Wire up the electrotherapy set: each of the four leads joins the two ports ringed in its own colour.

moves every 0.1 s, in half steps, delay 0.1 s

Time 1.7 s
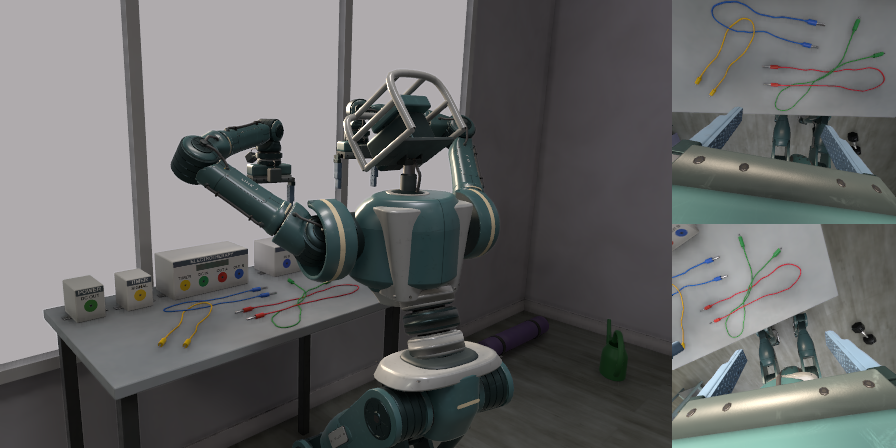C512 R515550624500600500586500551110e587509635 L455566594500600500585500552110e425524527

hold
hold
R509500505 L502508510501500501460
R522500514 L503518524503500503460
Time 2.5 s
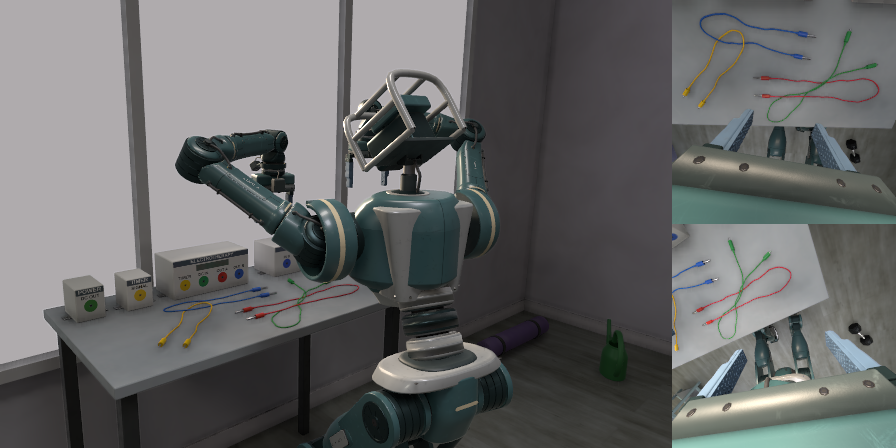C512 R527550632499600500586500551110e600513638 L456577607496600505585501552073e426524538

R585498555e575532506 L510566587513500506460
R585500555e571536505 L509566589513500506466
R585500555e568538502 L509566589510500507500
R585500555e562538500 L510566590510500507500
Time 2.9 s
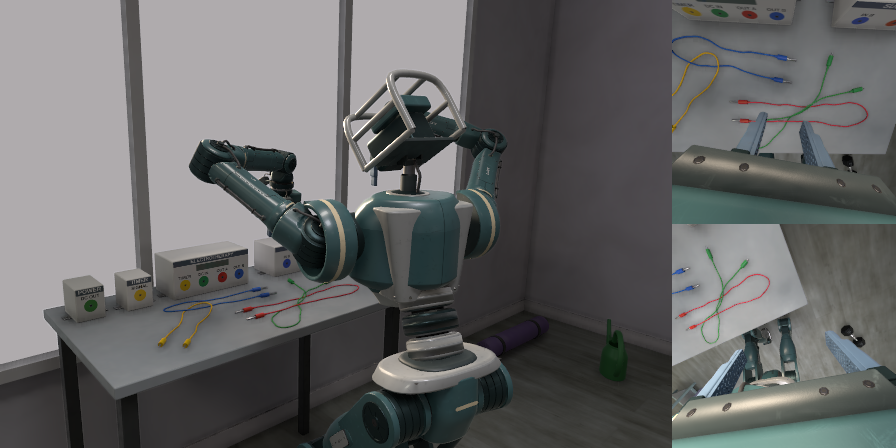C512 R546550644499600500586501551110e616521639 L459591627492599512585501552037e430527554

R585500555e556538497 L509568589513500506500
R584500556e554538494 L509566589513500506500
R584500556e550528486 L509566589513500506500
R585500555e549510472 L509566586512500508500
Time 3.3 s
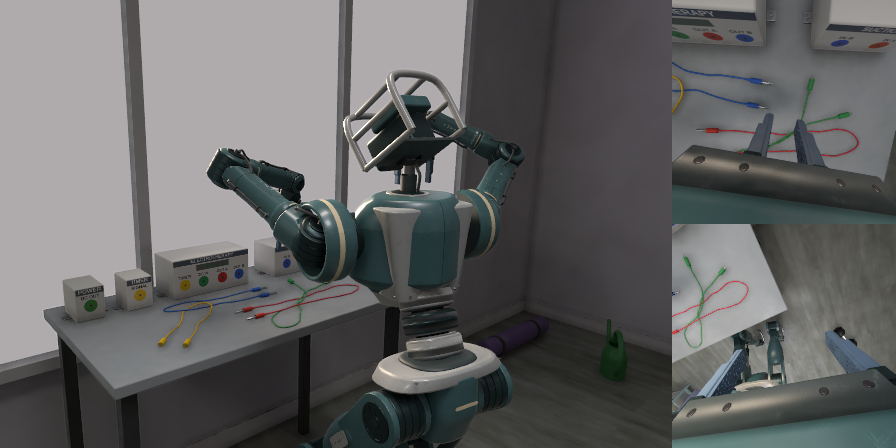C512 R565550657499600500586501551110e628529638 L461606646487597521585500552030e436534569

R585498555e545498462 L507566579512498508500
R584498554e538496464 L507566570513498506500
R576500550e528496472 L504564555512500505500
R565500542e520496478 L503556538509500505500
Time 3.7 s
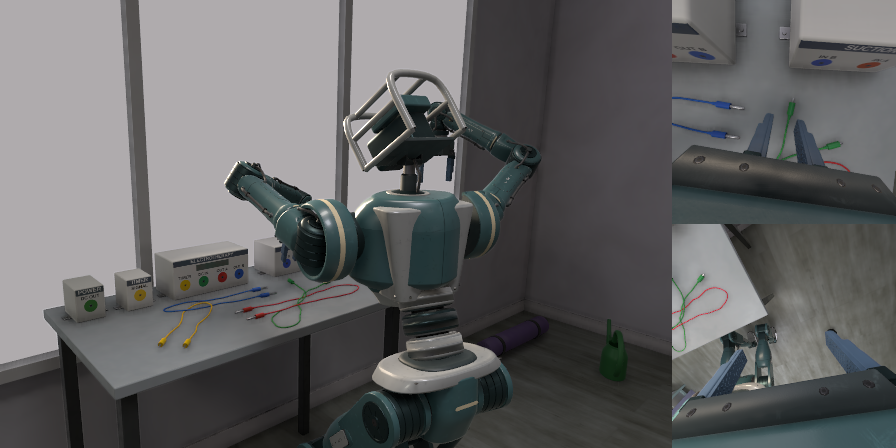C512 R582550668499600500586501551110e637529630 L463621661482594528585500553030e443543581

R546498530e511496485 L503540521507500504500
R528498517e504498493 L499526510506500503500
R512498508e501498496 L499512504
R503500503
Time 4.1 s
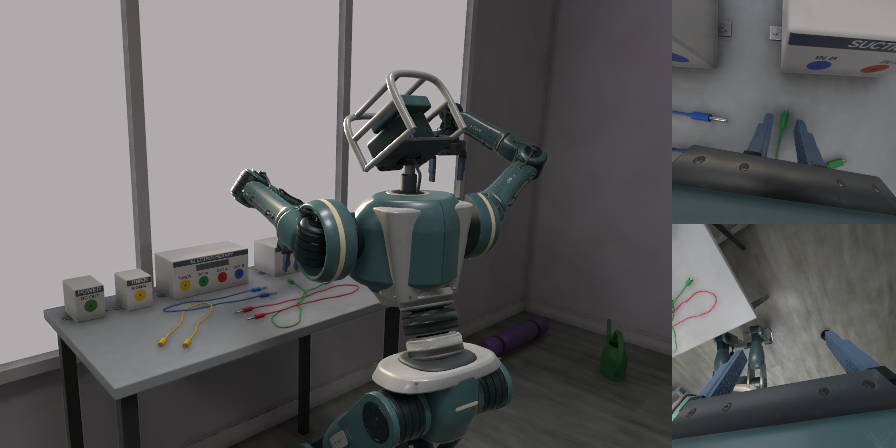C512 R589550673499600500586501551110e639529628 L463628664480593531585500553030e445547584

L500498500
hold
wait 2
L500506500500500500493
L503516500
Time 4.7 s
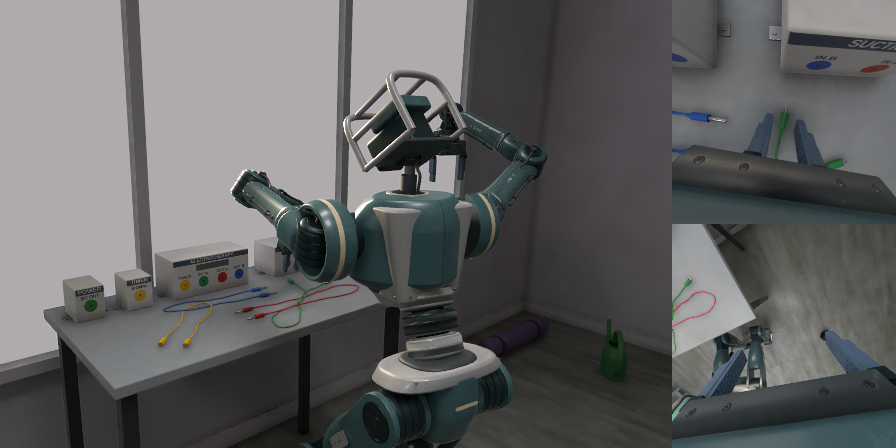C512 R589550673499600500586500551110e639529628 L463628664480593532585500553025e445547584

L506528500
L506534500500498500500
L503534500
L500530500e506512508
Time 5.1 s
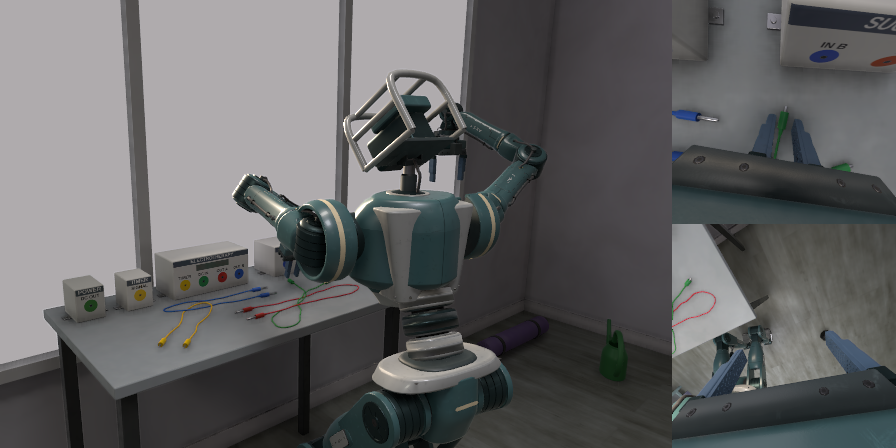C512 R589550673499600500586500551110e639529628 L464634664480593531584500554023e446551585

L500522500
L503512500
L500506500
hold
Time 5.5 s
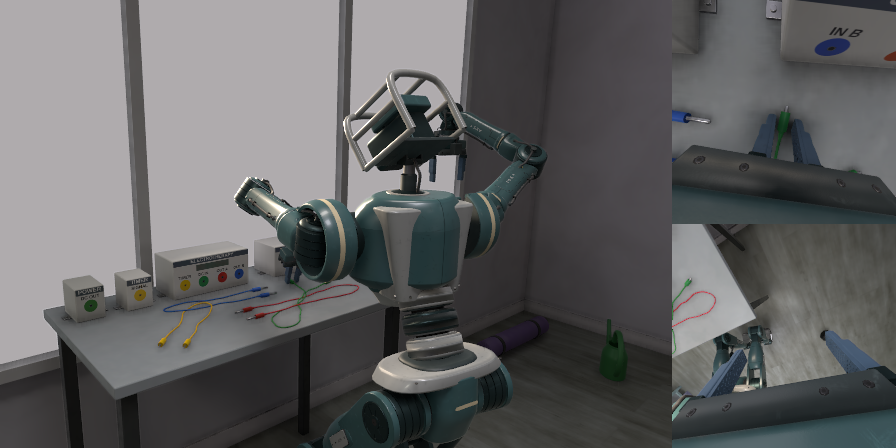C512 R589550673499600500586500551110e639529628 L464638664480593531584500554023e447552586

hold
L500500500500500500477
hold
hold
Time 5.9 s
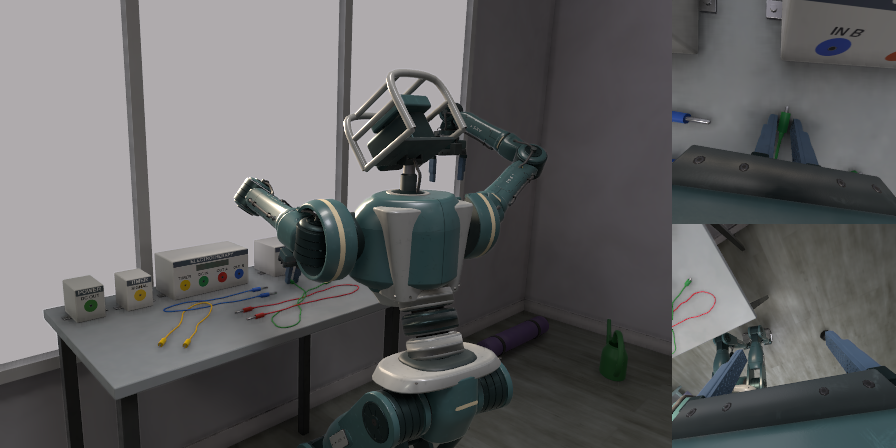C512 R589550673499600500586500551110e639529628 L464638664480593531584500554013e446552586

hold
hold
hold
L499488499
L497474497
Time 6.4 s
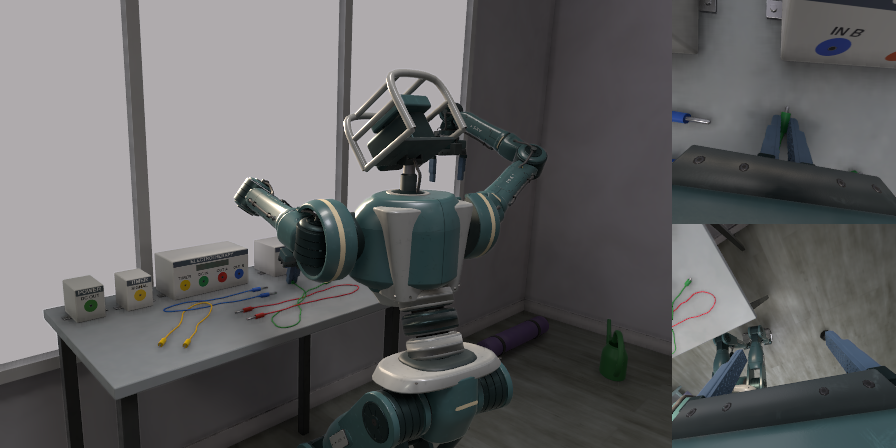C512 R589550673499600500586500551110e639529628 L464638664480593531584500554011e446552586

L494454495
L491440489
L479436481500498500500e483454471
L467444471500496500500e475458464
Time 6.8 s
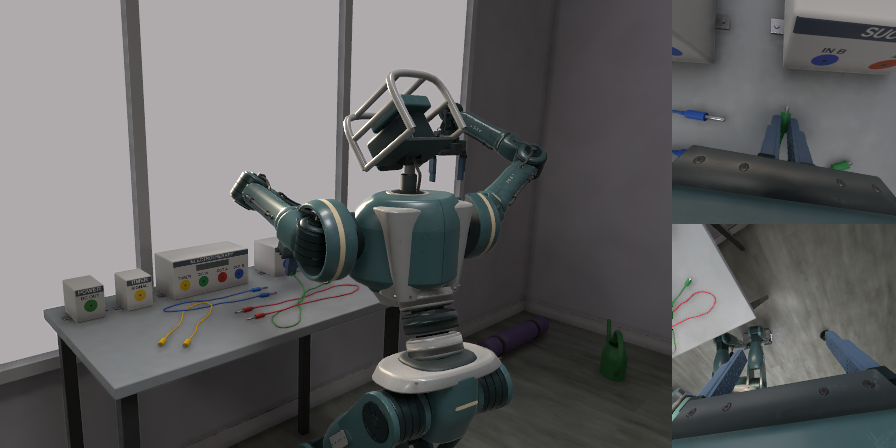C512 R589550673499600500586500551110e639529628 L461625661480593532584500554011e443544581

L450462457e461470451
L432480444500496500500e450480442
L421494435e445488432
L418500432499496501500
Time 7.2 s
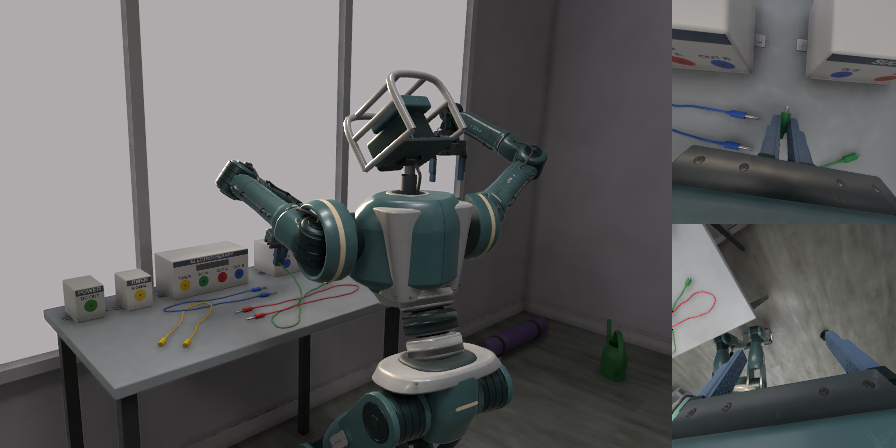C512 R589550673499600500586501551110e639529628 L450619652479593531583500556011e433539569

L416502429e440516420
L416500429500496500500
L416500429
L417500431499498499500e459528414
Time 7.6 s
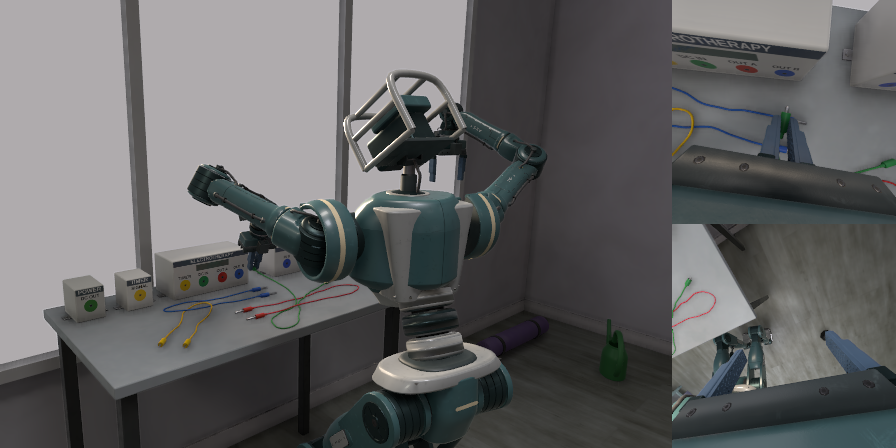C512 R589550673499600500586501551110e639529628 L429619634478592531581500558011e421542550

L417500431497496500500
L416502429499496501500
L417500431500496500500
L417502431e486532417
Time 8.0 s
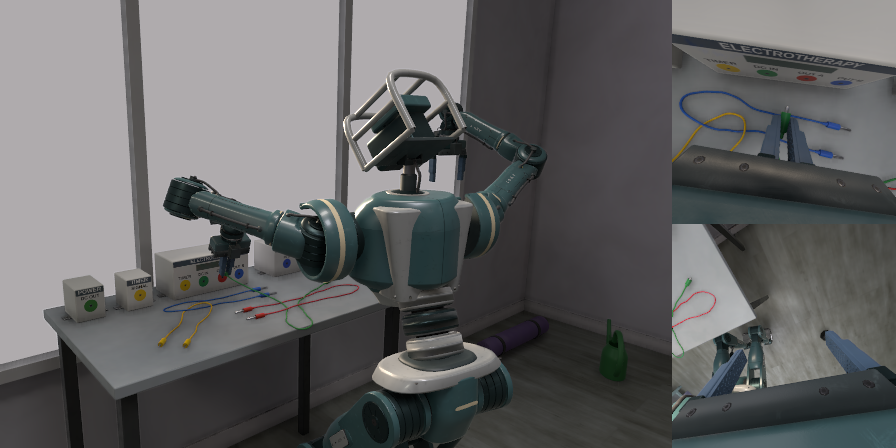C512 R589550673499600500586501551110e639529628 L411619619478593530580500560011e415548531

L417500431500496500500e490536421
L417500431e498524428
L417500431499496501500
L417500431
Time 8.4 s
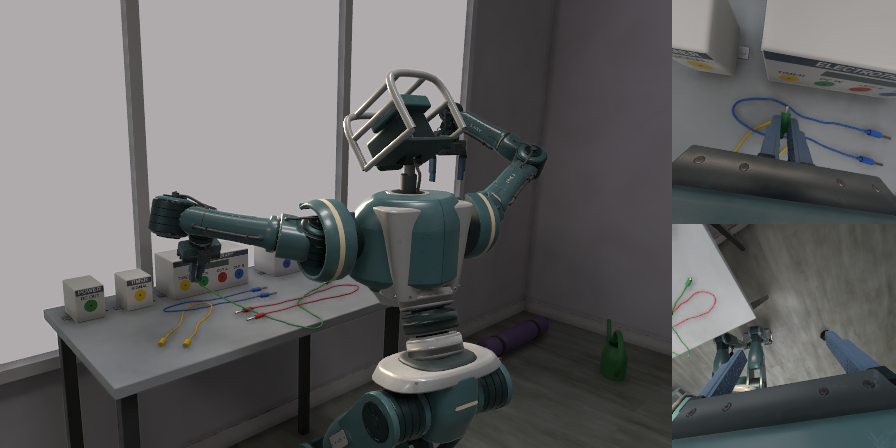C512 R589550673499600500586501551110e639529628 L392620603477593529578500562011e414554514

L417500431500496500500
L417500431
L417500431500496500500
L417500431
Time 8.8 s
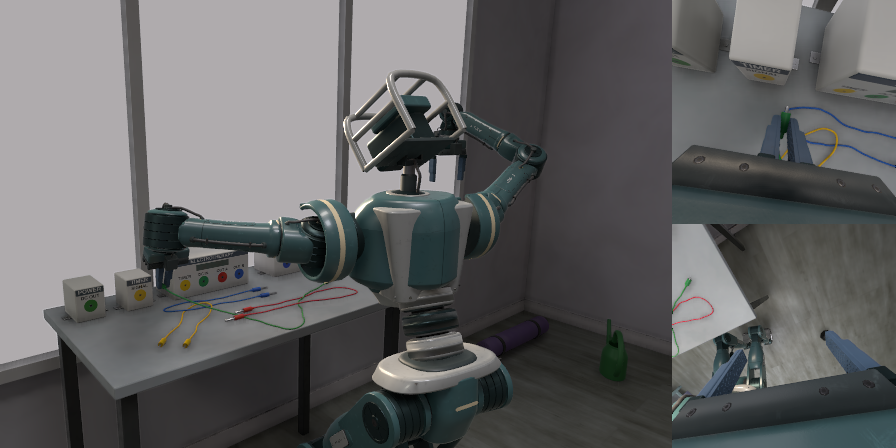C512 R589550673499600500586501551110e639529628 L374620588476593529577500564011e415559504

L417500431500496500500
L418500432e506500484
L425510440500496503500
L434518451
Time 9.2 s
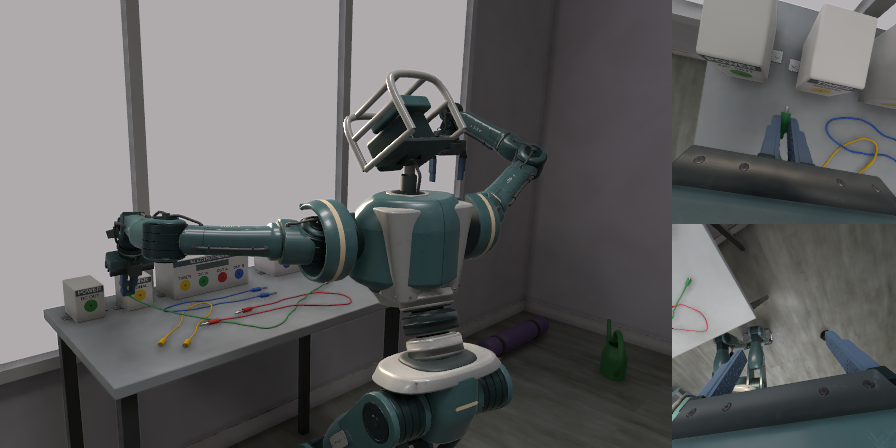C512 R589550673499600500586500551110e639529628 L358620575476593528575499566011e416560500

L449534467500498500500
L464540484500498500500
L478534491
L488522495500498500500
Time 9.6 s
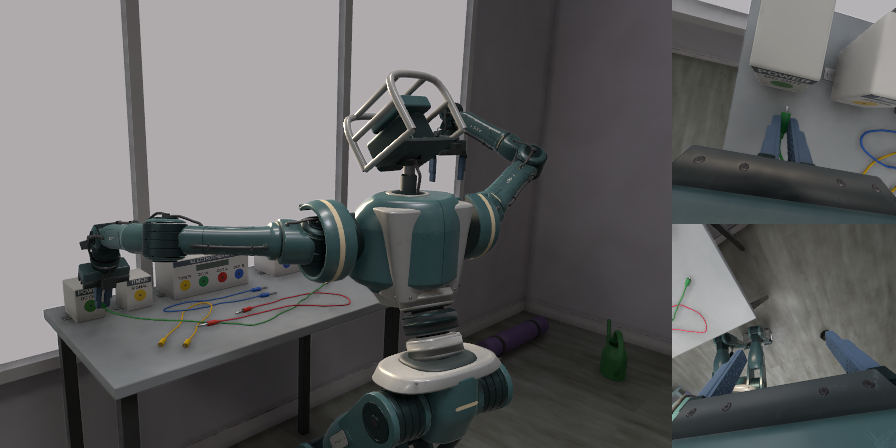C512 R589550673499600500586500551110e639529628 L348627568475593528574500567011e415562503

L496510499
L499504501
hold
hold
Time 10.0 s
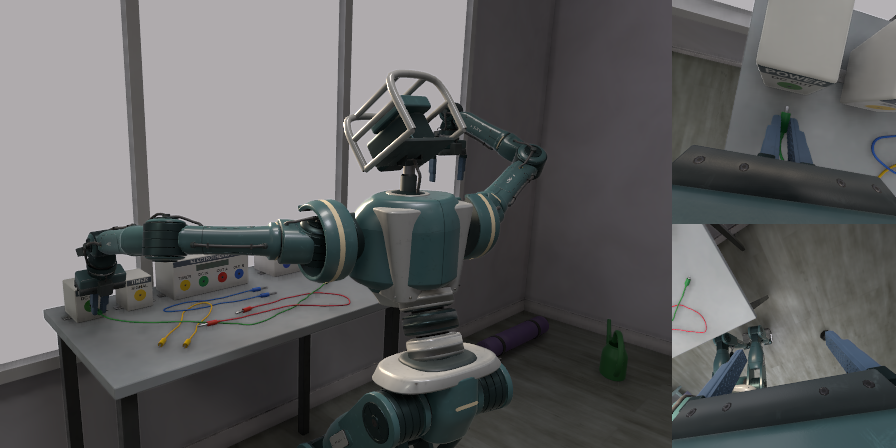C512 R589550673499600500586500551110e639529628 L347630568475593527574500568011e415562504

hold
L496498504
L489498509
L484498515
L481498515
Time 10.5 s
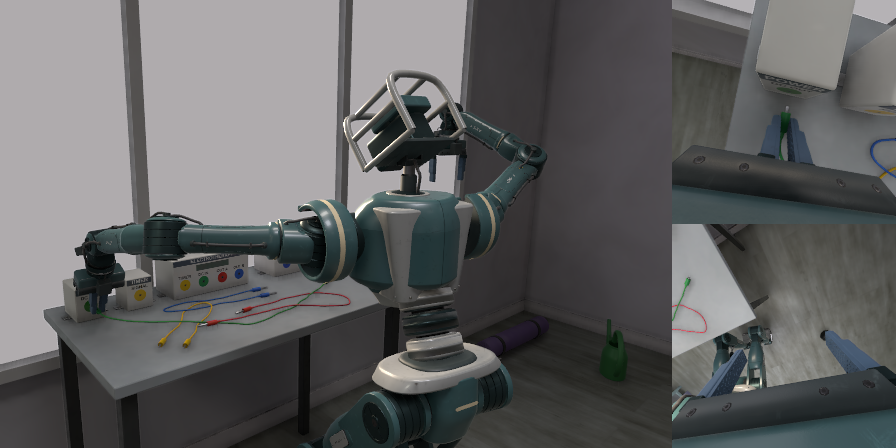C512 R589550673499600500586500551110e639529628 L345629570475593527574500568011e414561507

L484498512
L488498511500500503500
L491498510
L493498507
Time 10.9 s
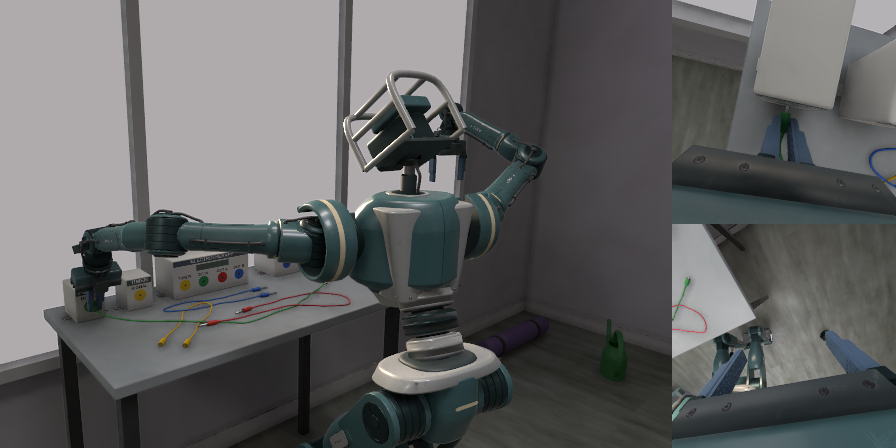C512 R589550673499600500586500551110e639529628 L342629572474593527574501568011e413561512

L495500506
L496500507
hold
hold
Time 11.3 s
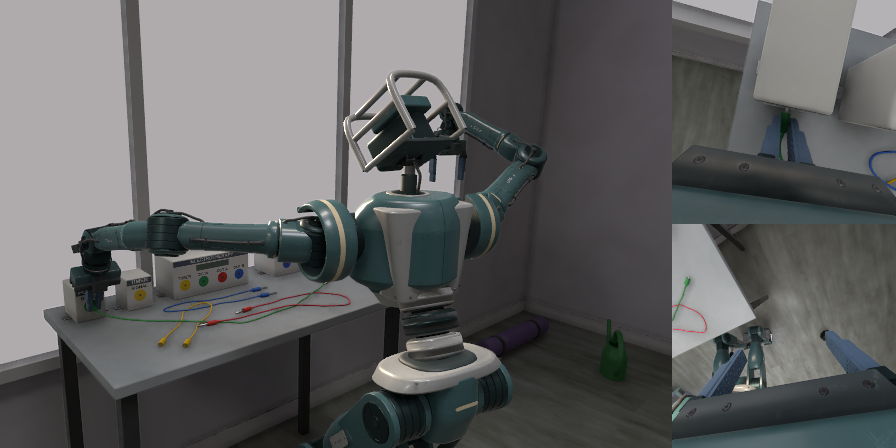C512 R589550673499600500586500551110e639529628 L341629573475593527573501568011e413561513

L496498510503500503500
L492496517506500503500
L490494523509502505500
L487492529509502508500
L489490530507502507500
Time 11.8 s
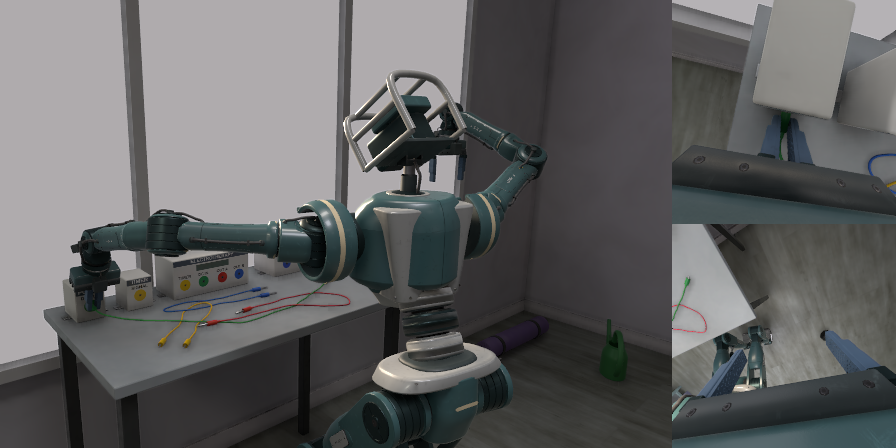C512 R589550673499600500586500551110e639529628 L341629574474592528573500568011e413562514

L485490535
hold
hold
L494494516507502504500
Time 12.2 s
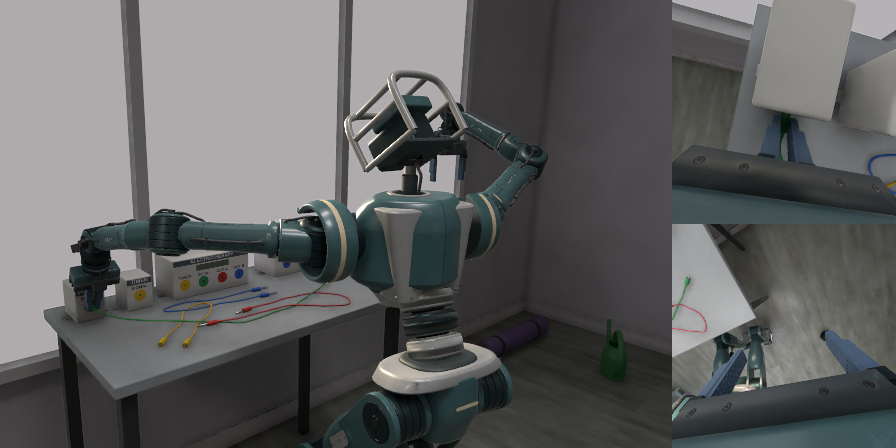C512 R590550673499600500586501551110e639529628 L340629574475593527573501568011e413562516

L503498500501500501500
L504500498501500501500
hold
hold
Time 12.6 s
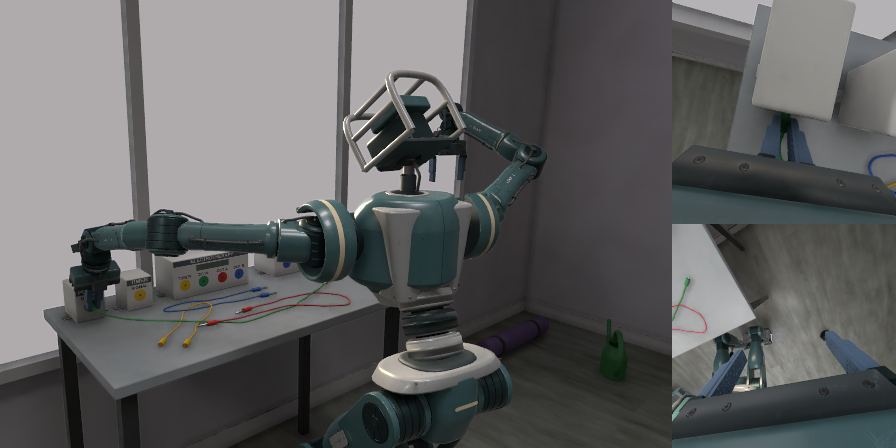C512 R589550673499600500586500551110e639529628 L340629574474593527573501568011e413562514

hold
L503498500501502499519
hold
hold
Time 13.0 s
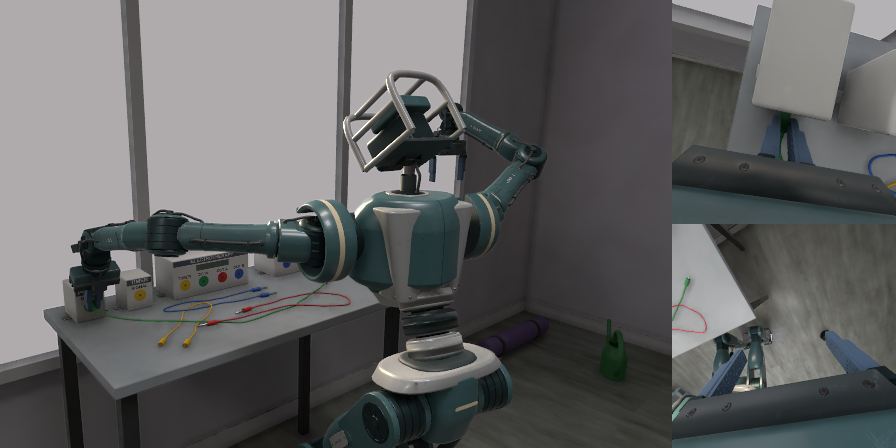C512 R589550673499600500586500551110e639529628 L341629574475593528574500568021e413562514

hold
hold
hold
L501496499
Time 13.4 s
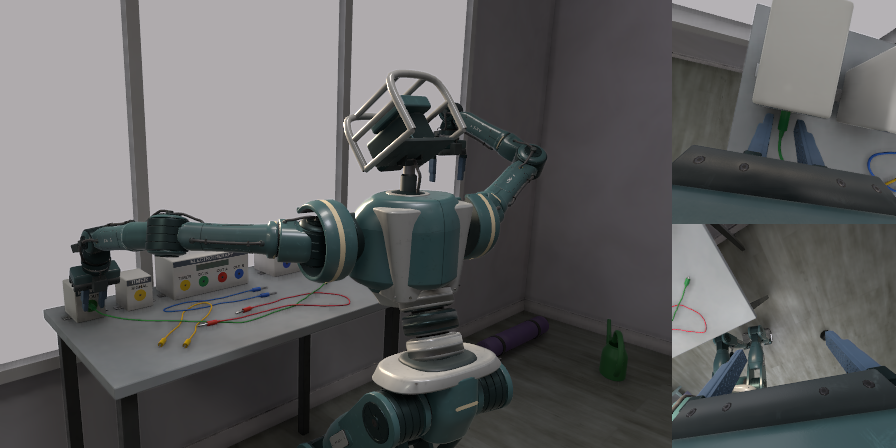C512 R589550673499600500586500551110e639529628 L341629573475593528574500567030e413562514

L504486496500498500500e501488493
L510474492500492500500
L518462486500484500500
L529464480499472499500
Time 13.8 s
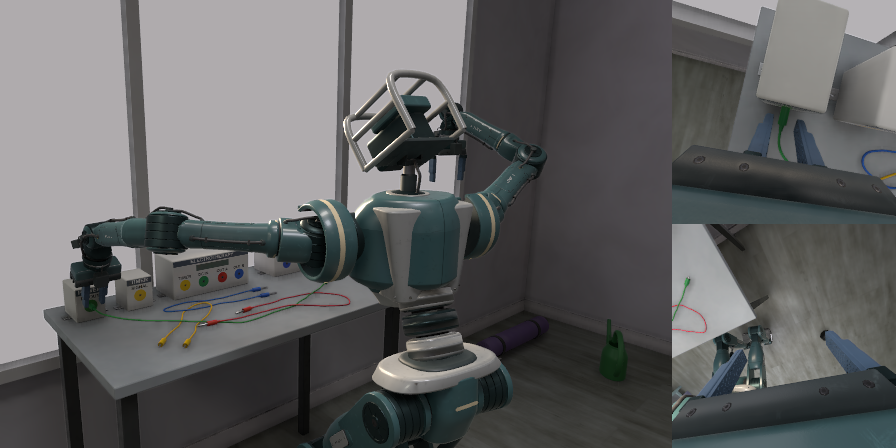C512 R589550673499600500586500551110e639529628 L343623572473593526569500572030e414559509

L537476477499458499500
L544488475499448499500
L549496472499442499500
L551500470500438500500
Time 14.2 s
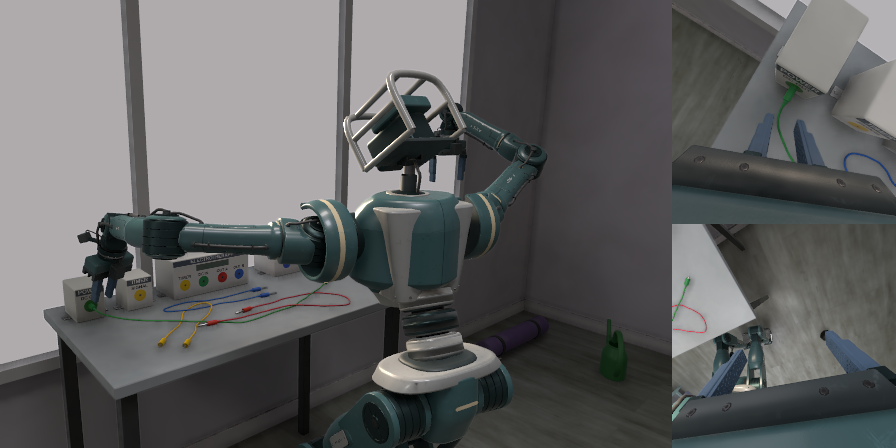C512 R589550673499600500586500551110e639529628 L353620566465593514539501592030e416560499

L549502472501438499500
L551502473501438499500
L552502472499440499500
L552500472499440499500
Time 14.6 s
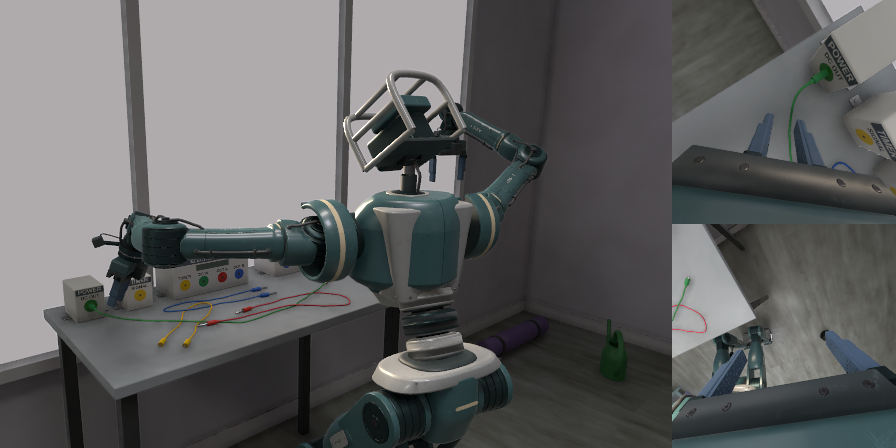C512 R589550673499600500586500551110e639529628 L365620559462593495488500599030e418562495

L551500473501438499500
L551502473501438499500
L552502472499440499500
L552500472499440499500
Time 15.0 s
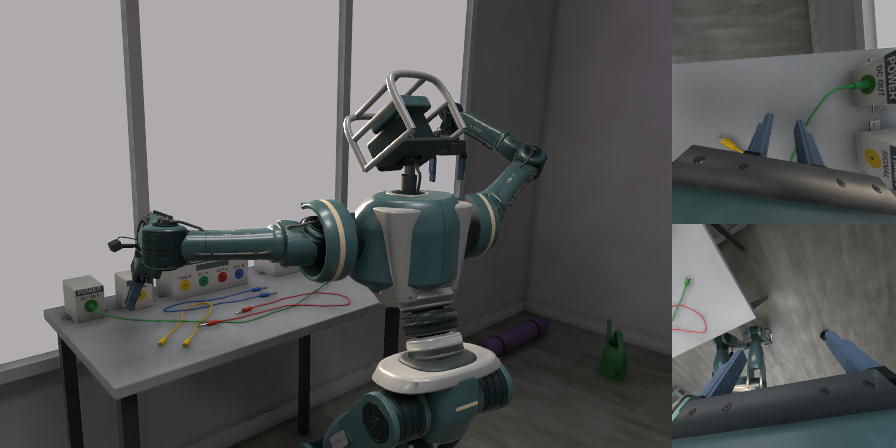C512 R589550673499600500586500551110e639529628 L377619553468593479445500583030e418563494

L551502473501440499500
L551502473501440499500
L551500473499438499500
L550504475499438499500
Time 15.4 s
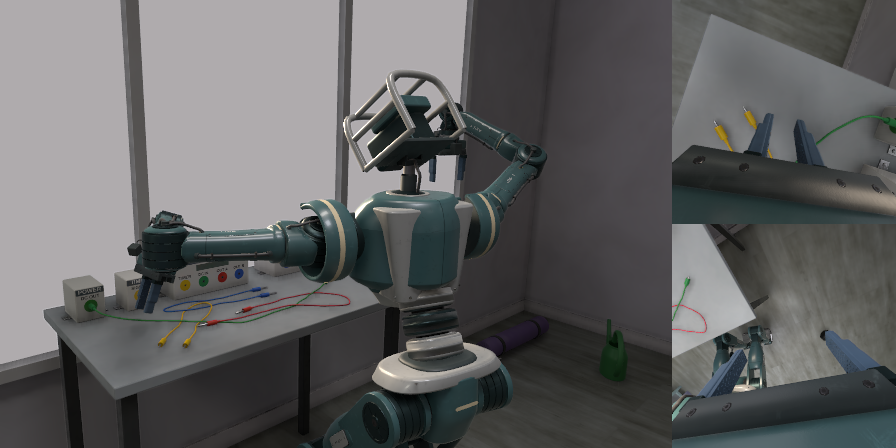C512 R589550673499600500586500551110e639529628 L387620548480593469416500554030e418563493

L545514476500440500500
L540526479500442500500
L530538484500446500500
L519538490500458500500
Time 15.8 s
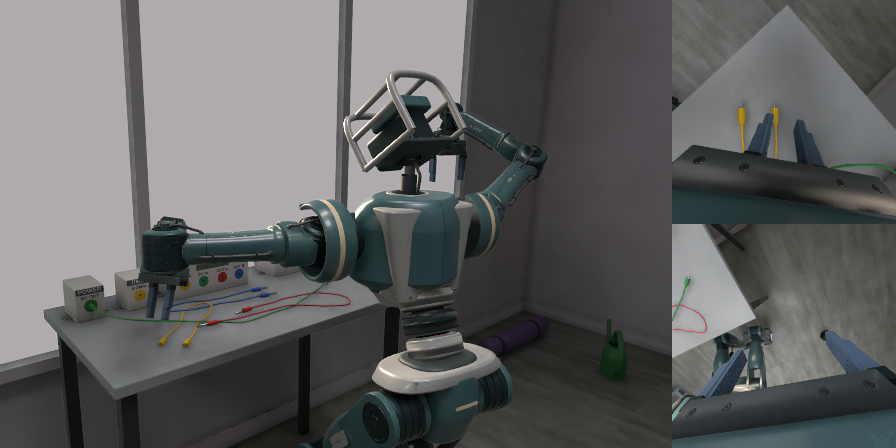C512 R589550673499600500586500551110e639529628 L395625543495593463401500514030e419564492

L511528494500472500500
L505516497501484499500
hold
hold
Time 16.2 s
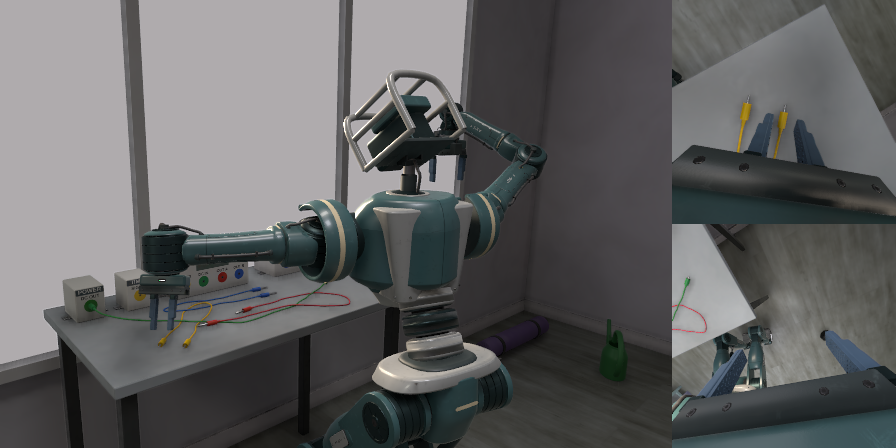C512 R589550673499600500586500551110e639529628 L397629542500593463400500499030e419565493

L500500500500500500500
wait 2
L500506500500500500493
L499512501
L497520503500498500500
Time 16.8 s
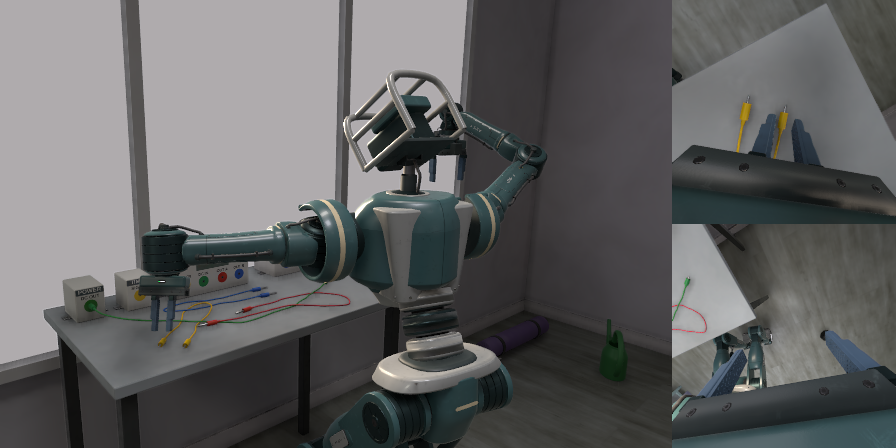C512 R589550673499600500586500551110e639529628 L397630542501593463400500499023e419565493

L499526501
L500526500500498500500
L499522501
L499516501
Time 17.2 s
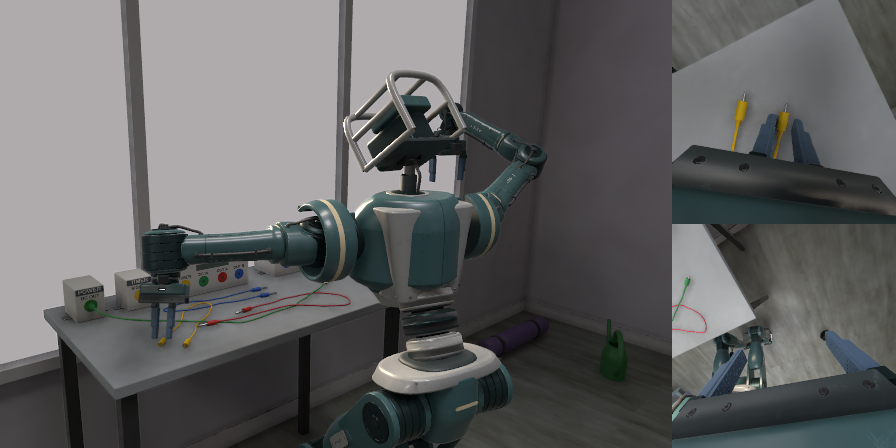C512 R589550673499600500586500551110e639529628 L397636543501593463400500498023e418565494

L500510500
L500506500
hold
hold
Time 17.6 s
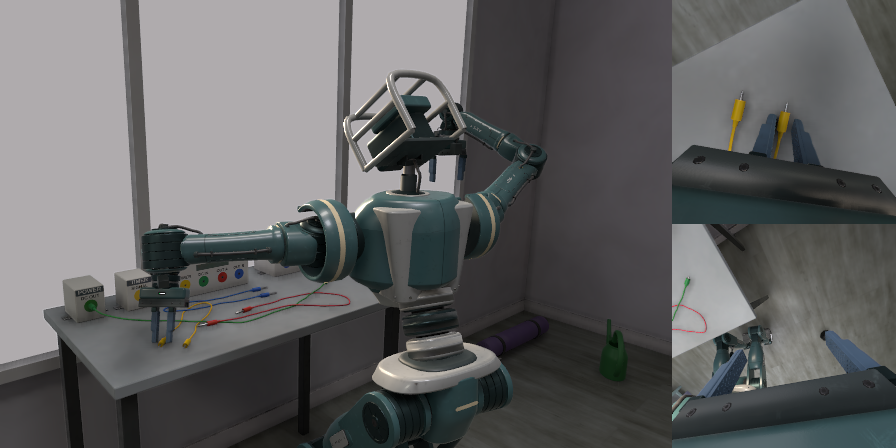C512 R589550673499600500586500551110e639529628 L397637543501593463400500498023e418565495

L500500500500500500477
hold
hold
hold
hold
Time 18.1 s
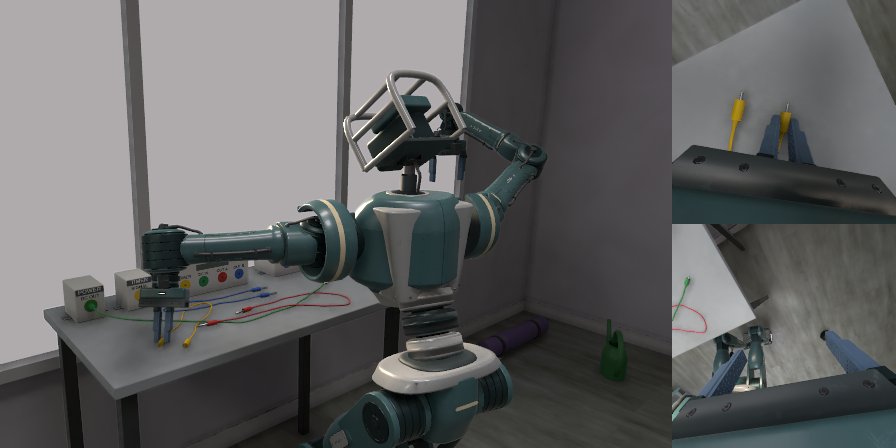C512 R589550673499600500586500551110e639529628 L397637543501593463400500498012e418565495

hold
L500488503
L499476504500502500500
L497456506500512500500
